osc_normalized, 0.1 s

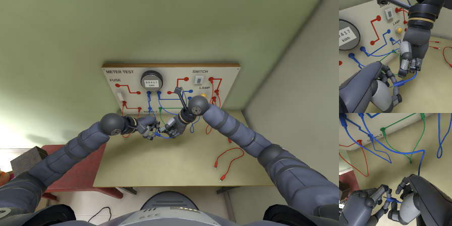R 407 44 194, -39 83 -40, 44 -22 -87, 10, tips 17 29 107, 17 65 108, 7 43 75, -10 40 66, -22 40 59. L 408 62 179, -16 -34 -93, -91 41 0, 2, tips 18 -34 107, 19 -56 108, 7 -44 65, -10 -42 58, -22 -41 52. Base. Head 0 52. Camera 126 0 694, 62 0 -78, 0 -100 0

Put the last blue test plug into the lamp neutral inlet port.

[-0.027, 0.018, -0.019, 0.000, 0.006, -0.007, 0.86, 0.000, 0.006, 0.000, 0.001, -0.009, 0.000, 0.000, 0.000, 0.000, 0.000, 0.000, 0.000, 0.000, 0.000, 0.000, 0.000, 0.000, 0.000, 0.000, 0.000, 0.000, 1.00, 0.000, 0.000, 0.000, 0.000, 0.000, 0.000, 0.000, 0.000, 0.000, 0.000, 0.000, 0.000, 0.000, 0.000, 0.000, 0.000, 0.000, 0.000, 0.000, 0.000]
